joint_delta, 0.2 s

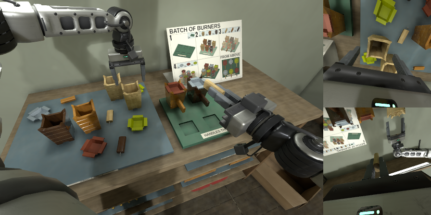R joints 59 42 -81 121 -22 -20 -94, 451 46 1094, 55 84 0, -84 55 0, 13. L joints 104 56 -112 82 -80 81 65, 497 365 1003, 0 -1 -100, -66 75 -1, 94. Torso joints 462. Base. Head 26 45. Camera 113 36 1337, 63 32 -71, 45 -90 0

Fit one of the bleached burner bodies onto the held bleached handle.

R500500501500500500501487 L495500497492495497522500 B500500500
